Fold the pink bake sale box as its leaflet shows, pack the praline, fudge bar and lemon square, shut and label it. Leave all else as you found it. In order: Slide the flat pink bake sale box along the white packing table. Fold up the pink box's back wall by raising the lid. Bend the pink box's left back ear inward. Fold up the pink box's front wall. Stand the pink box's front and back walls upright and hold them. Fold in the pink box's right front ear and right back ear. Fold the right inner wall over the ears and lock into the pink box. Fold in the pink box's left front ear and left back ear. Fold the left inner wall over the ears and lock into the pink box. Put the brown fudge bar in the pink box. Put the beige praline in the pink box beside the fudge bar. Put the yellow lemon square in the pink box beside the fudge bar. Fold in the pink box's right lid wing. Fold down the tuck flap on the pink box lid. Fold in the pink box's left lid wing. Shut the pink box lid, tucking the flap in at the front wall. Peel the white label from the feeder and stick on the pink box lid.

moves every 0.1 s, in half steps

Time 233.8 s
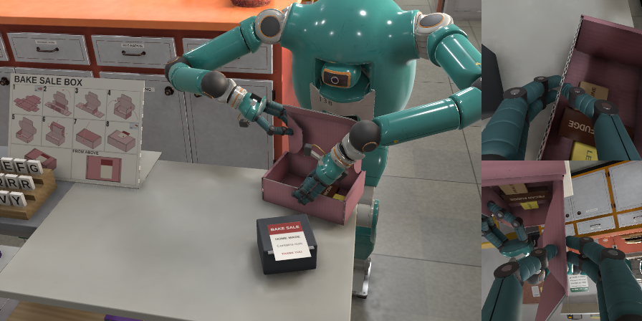C534 R523671537585542468540489591006t500487644i512510645m488509644e441664621 L525699499441579515526501596000t500506646i512493646m488489647e632636503

R506500502 L496500505502486501500
Rt500517491 L498500503502490501500i500505498m500517492
Ri500485494
Rt500517492i500486494m500490496 L497500500500498500500
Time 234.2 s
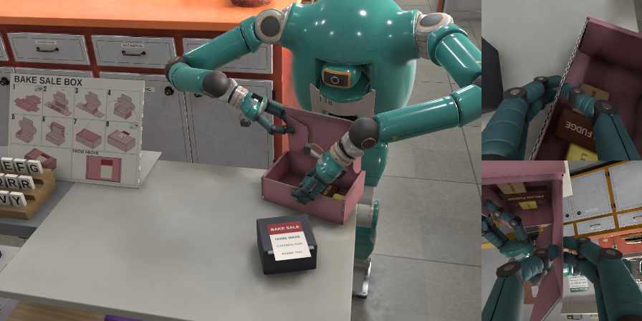C534 R523671537585542468540489591000t500489643i512507644m488505643e441664621 L525699499440579512520501598000t500506646i512493646m488488647e632635503

Rt500516492
R503500500
Rt500514493i500487495m500490496
Rm500491496 Lm500519491
Rt500513494i500488495
R498500499m500492497
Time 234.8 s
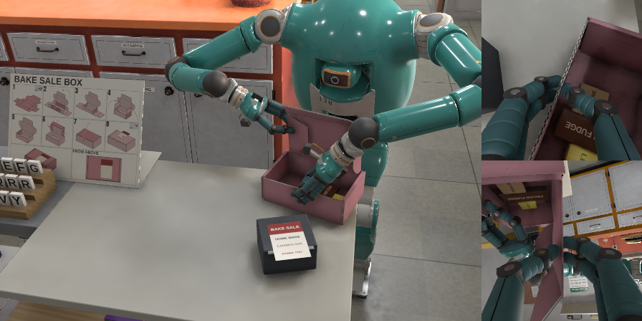C534 R523671537585542468540489591000t500489643i512507644m488505644e441664621 L525699499440579512520501598000t500506646i512493646m488488647e632635503

R493500500t500512494 L497500500500502500500
R486500502500498500500i500489496 L496500502500506500500
R477500505500496500500t500513495 L496500502503508500500
R471500506500494500500t500512495 L497500500503510500500m500520491
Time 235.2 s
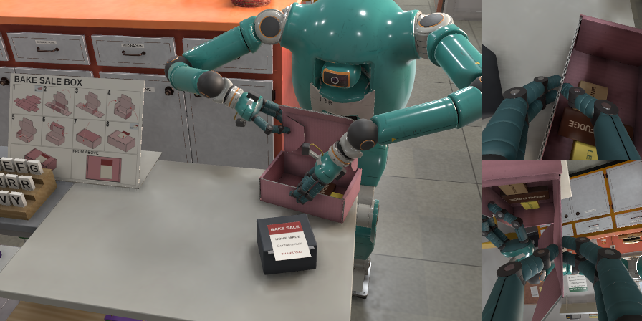C534 R519671538586542470538488592000t500489644i512506644m488505644e441664623 L524699500440579515525500597000t500506646i512492646m488489647e631636503

R468500507500494500500 L497500500503510500500
R472500505t500510496i500492497m500493498 L497500500500508500500
R481500506501498498500t500506498i500496499m500496499 L498500499500506500500
R489500502i500497500m500497499
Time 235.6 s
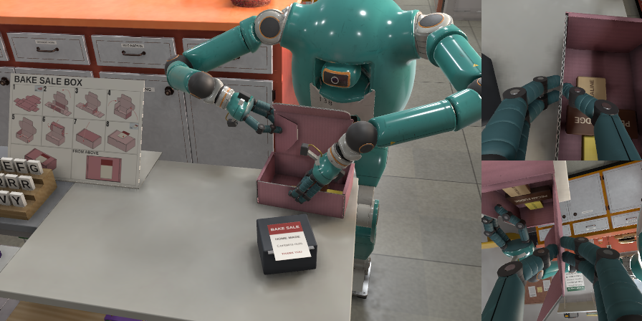C534 R514671539586542472536488593001t500488645i512505645m488506645e441664625 L523699500441579519530500595000t500507646i512492646m488492646e630638503

R496500502500498500500t500505498i500499500 Lm500515492
Rm500497499
R500500500
Rt500504498i500499500
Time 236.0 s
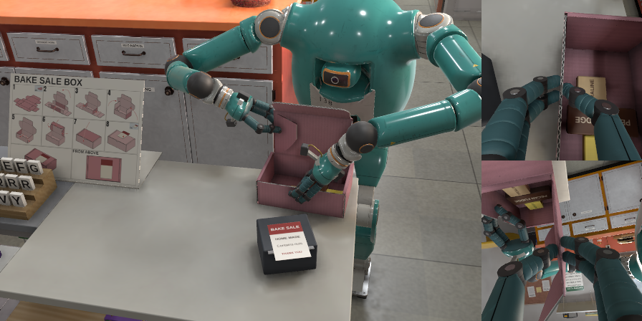C534 R514671539587542473535488593002t500488645i512506645m488507645e441664625 L523699500441579519530500595000t500507646i512492646m488492646e630638503

Rt500502499m500498499
R498500499503502500500t500501500i500499500m500499500
R496500495t500499500i500501500m500501500
R495502494503502500500t500498500i500503500m500502500e496490499
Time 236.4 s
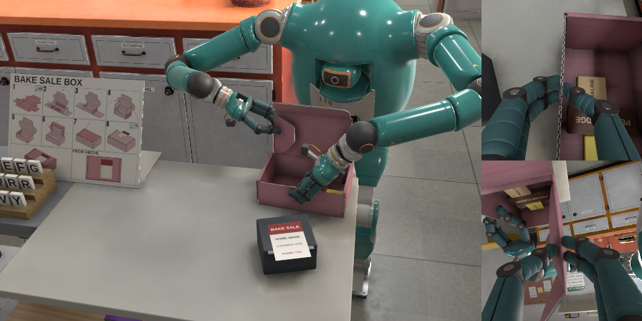C534 R514671539586542473536487593006t500485646i512508646m488509646e441664624 L524699499441579519530500595000t500507646i512492646m488492646e630638503

R491502496502502501500t500497499i500504499m500503499e496490502
R487502498499502502500t500493500i500511500m500509500
R483500503497502500500t500483500i500520500m500520500
R479500509496502502500t500472499i500527501m500529500
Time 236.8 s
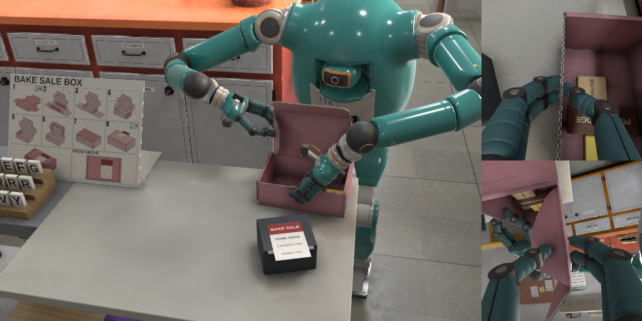C534 R511671539586542471537488592024t500477645i512518646m488519646e440662626 L524699499441579519530500595000t500507646i512492646m488492646e630638503

R471498516496500502500t500476499i500524500m500525500
R466500523t500488500i500515500m500514500
R468500521497500500500t500498500
R474498516
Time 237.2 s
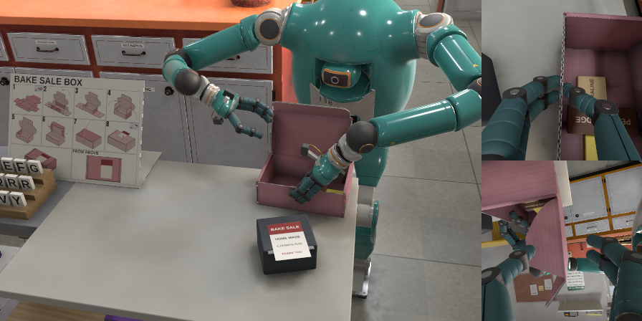C534 R504671543585543469538491592068t500456645i512541646m488541646e440661632 L524699499441579519530500595000t500507646i512492646m488492646e630638503

R483500510t500501500
hold
R499500502
hold
hold
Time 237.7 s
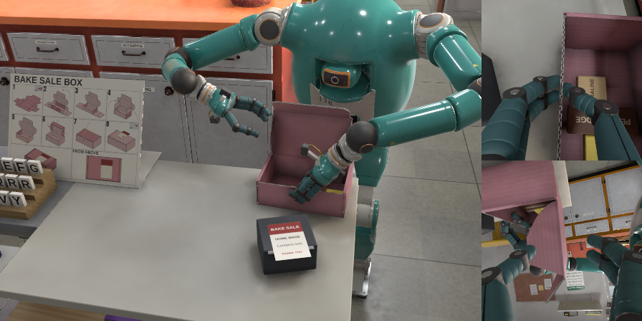C534 R502671544585543469538491592068t500457645i512541646m488542646e440661634 L524699499441579519530500595000t500507646i512492646m488492646e630638503

R499498504508504503500e493478503 Lt500494498i500504499m500508497
R500494510517508507500 Lt500501500i500501500m500501500
R499488519529516514500 L502498501t500501500i500498500m500499500
R497486528540524519500 L503494500t500502500i500497500m500497500
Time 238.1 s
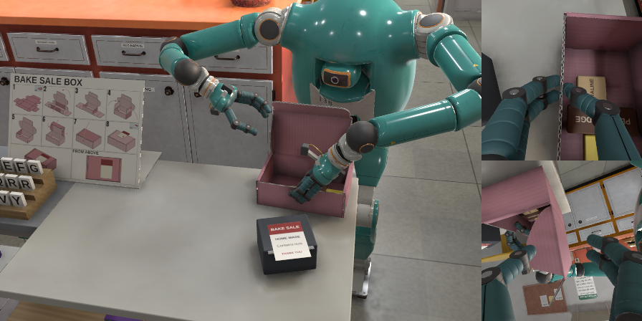C534 R502670547579554470547479586068t500457645i512541646m488542646e437653635 L524699500441579519530500595001t500509646i512490647m488490647e630638503

R498482530546528521500 L510482497500502500500t500503499i500496499m500496499
R501482530548528522500 L517468493t500510499i500492500m500492500e516476499
R506484526548532522500 L525456489500502500500t500517499i500485500m500485500
R512486521544538522500 L533450485t500522499i500478500m500478500
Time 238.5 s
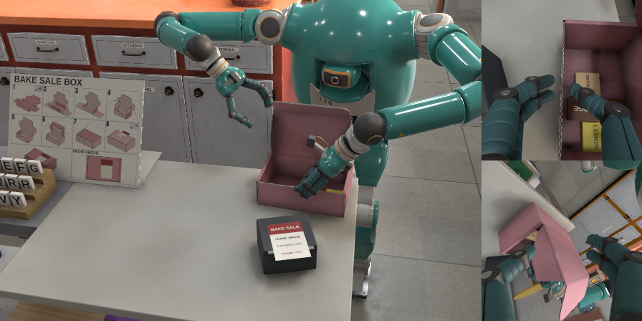C534 R502667553562575477568462562068t500457645i512541646m488542646e435632635 L528691498441579520531500595025t500521646i512479647m488480647e633634503

R520484517539542521500 L548454478502502504500t500525500i500474500m500474500
R526486511538546520500 L563464471503502510500t500526500i500472500m500472500
R531488508538548520500 L576476463503500512500t500527500i500472500m500472500
R534488505536548521500 L584484462505500514500t500526500i500474500m500472500
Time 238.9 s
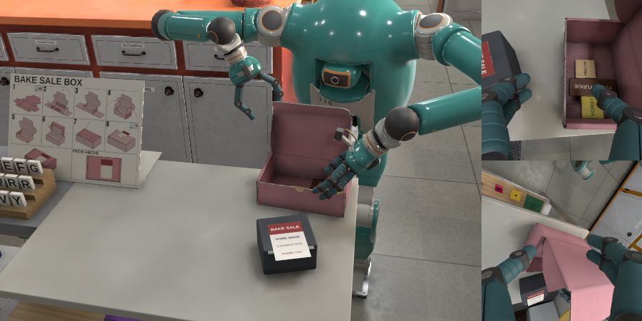C534 R508664556543588482589462525068t500457645i512541646m488542646e435627625 L542684491436574521532500595090t500553646i512446647m488446647e646632505

R540488496532544521500 L587494471505500514500t500527499i500473498m500472498e577508526
R549488486525540520500 L589502483505500514500t500525495i500473492m500473492e577506530
R563490474516534522500 L588506494505500514500t500523490i500472486m500473486e578508536
R574492462510528524500 L586514503507502515500t500520488e575510539
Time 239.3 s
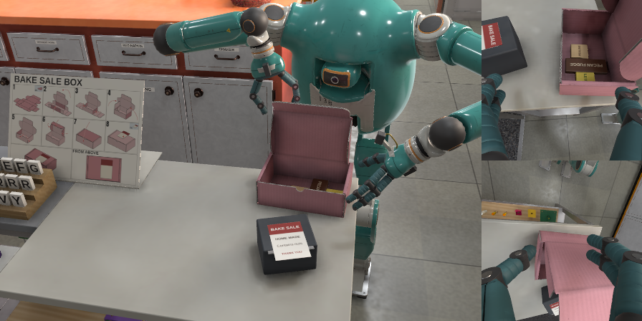C534 R519662552524596489597475494068t500457645i512541646m488542646e440629598 L561684488429566524532500595126t500584640i512413638m488413638e663634512

R579492456504526525500 L573518511505502514500t500514490
R580494454502524524500 L557522516505500511500t500507495
R578494457502522521500e598456391 L537524524503500510500t500503497
R572496461503522520500e591438418 L523528529503500507500
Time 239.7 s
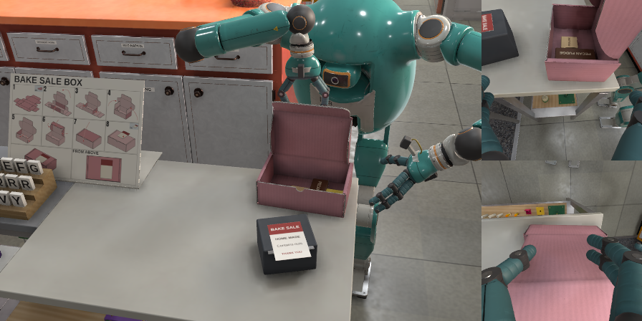C534 R536661543504599489597493477068t500457645i512541646m488542646e459623569 L572689493424560526532500595126t500594632i512406634m488406634e675636519

R554496470501516516500e571452445 L514530532503500507500
R535498478501510508500e549478466 L508530530503500507500
R517498490500504503500 L499528529
L491524526502500504500
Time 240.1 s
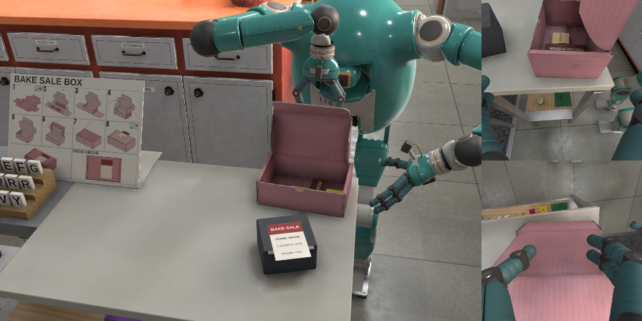C534 R542661539497599490596500471068t500457645i512541646m488542646e471616561 L573695499422557526532500595126t500595632i512406634m488406633e678638522

R499500502500500500500 L482520522502500504500
R500500500 L477518518502500504500
L474516516
L475516514500500503500
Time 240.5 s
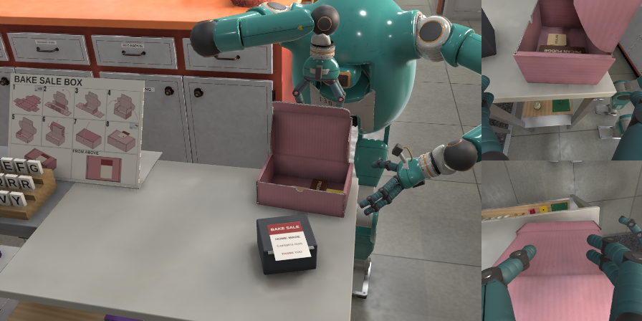C534 R542661539497599490596500471068t500457645i512541646m488542646e471616560 L568699503420554527532500595126t500595632i512406634m488406633e677642521

L480512510
L488508506
hold
L499500502
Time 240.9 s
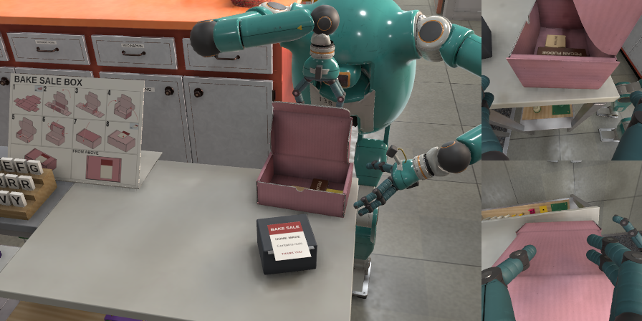C534 R542661540497599490596500471068t500457645i512541646m488542646e471616560 L566700504420554527532500595126t500595632i512406634m488406633e675644520

hold
hold
L494504501502500504500
L488506503504500508500
L479512509505500514500
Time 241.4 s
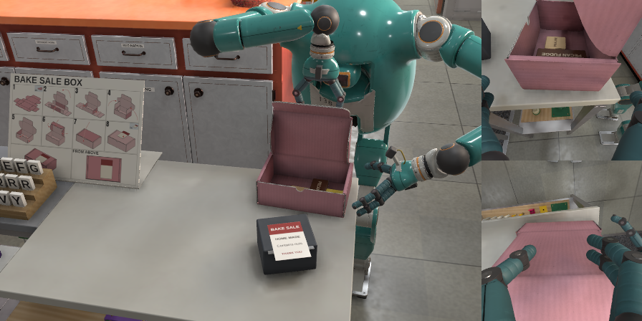C534 R542661540497599490596500471068t500457645i512541646m488542646e471616561 L564701504419551528532500595126t500595632i512406634m488406633e675646521

L469514512506500519500
L463516513506500519500
L466516510506498519500
L474512509506498516500
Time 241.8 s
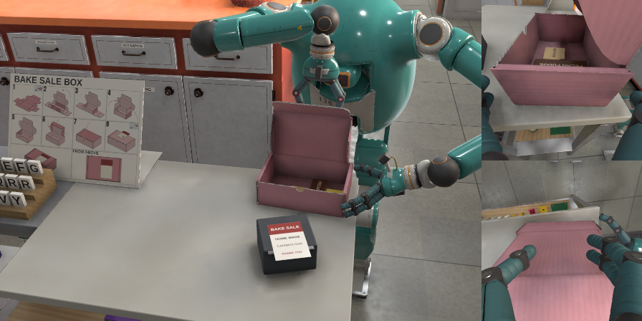C534 R542661540497599490596500471068t500457645i512541646m488542646e471616561 L557704507412538530532500595126t500595632i512406634m488406633e672657522

L484508506503500510500e493538510
hold
L499502502
hold
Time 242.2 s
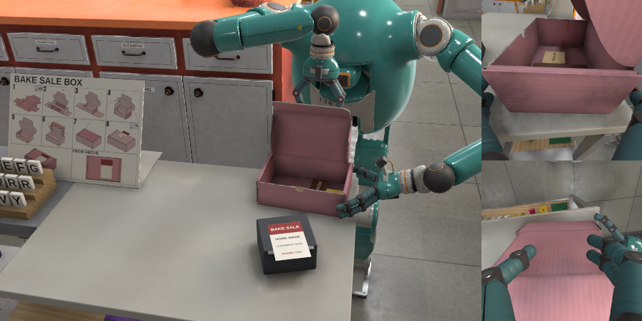C534 R542661540497599490596500471068t500457645i512541646m488542646e471616560 L555705508411534530532500595126t500595632i512406634m488406633e671662523

hold
Lt500497503i500505503m500505503
Lt500489509i500512509m500512509
L499502502t500489509i500512509m500512509
Lt500487508i500512508m500513508
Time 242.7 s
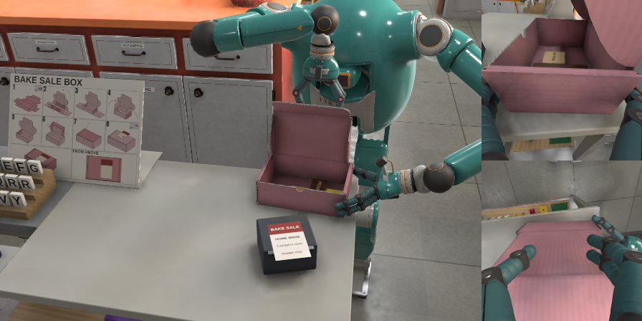C534 R542661540497599490596500471068t500457645i512541646m488542646e471616560 L555705508411534530532500595126t500587639i512414640m488414640e671662523

L499502502500498500500t500498500i500502500m500502500
Lt500496501i500504501m500501500
Lt500496502i500504501m500501500
Lt500492504i500507503m500505502
Li500507504m500506503
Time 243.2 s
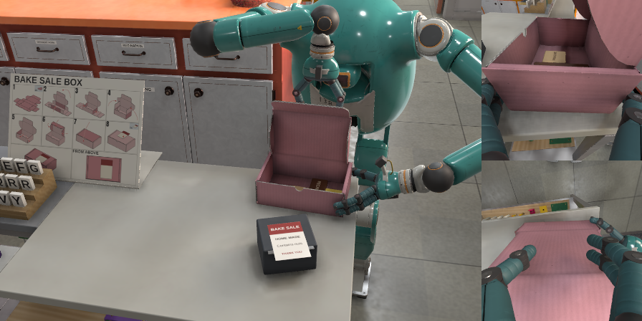C534 R542661540497599490596500471068t500457645i512541646m488542646e471616560 L555705508411534529531500595126t500583640i512418641m488419642e671662523

Lt500492505i500507504
Lt500491505i500507504m500505503
R497500490500502503500e506490499 Lt500490505i500508504m500506503
R494500481501502506500e507478500 Lt500489505i500509504m500507503
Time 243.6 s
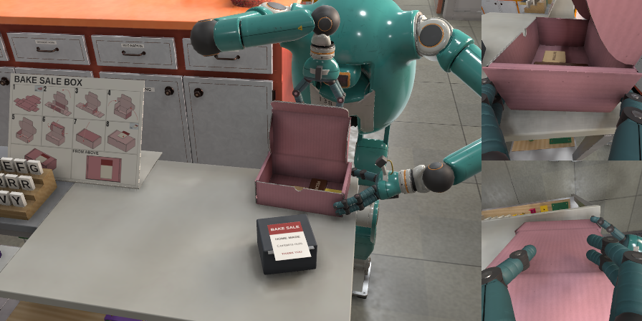C534 R542661538496599490595501470068t500457645i512541646m488542646e471615560 L555705508411534529531500595126t500583641i512418641m488420643e671662523

R492496467503500512500e522468494 Lt500488505m500508503
R488494455505496521500e533458489 Lt500488505i500510504
R486492448505488528500e547442489 Lt500487505i500511504m500509503
R484492447502480531500e551442490 Lt500486505i500511505m500510504
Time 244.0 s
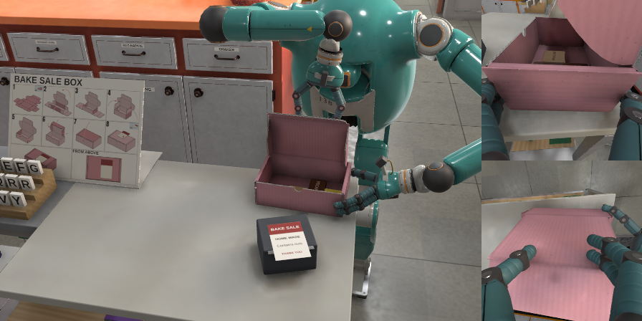C534 R539660529480598493595518476068t500457645i512541646m488542646e478606559 L555705508411534529531500595126t500581641i512419641m488420642e671662523

R486494451499472529500e546450494
R488498459500464524500e536460498 Lt500486506i500513506m500512505
R491498464502458518500e523476499
R492502470501454516500e508494499
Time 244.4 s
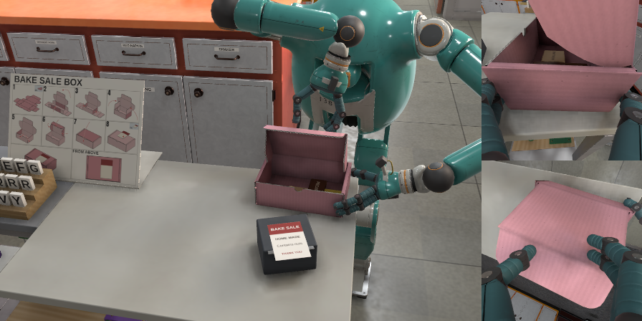C534 R536659520466593486594534504068t500457645i512541646m488543646e486598558 L555705508411534529531500595126t500581642i512418641m488420642e671662523

R493502473498452513500e500500500
R492502477496452509500e485500507
R488504482494452508500e477500511
R488504486491452506500 Lm500514505
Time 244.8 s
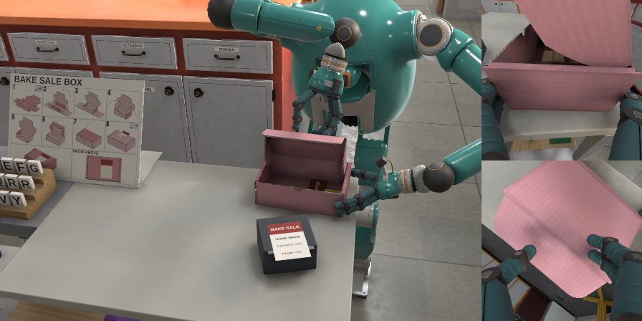C534 R534660515468590470584542535069t500457645i512541646m488544646e483598559 L555705508411534529531500595126t500581642i512418642m488420643e671662523

R489504487490454503500
R490502490493458503500m500497500 L500500500
R491502491493468503500m500497501
R495502494496478502500m500496501
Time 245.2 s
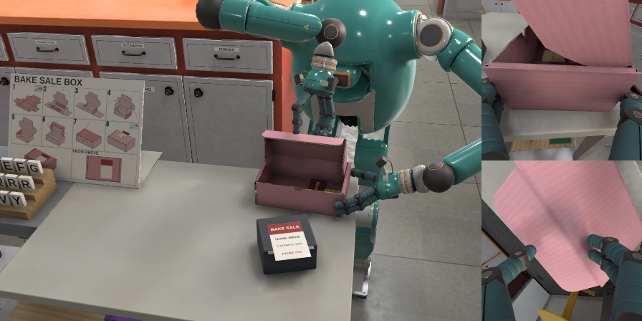C534 R533660513477587457570545555069t500457645i512541646m488544647e476599562 L555705508411534529531500595126t500581641i512419642m488421643e671662523

hold
Rm500496500
Rm500496500
Rm500495500
R498502499500500500500
R497504498504496495500
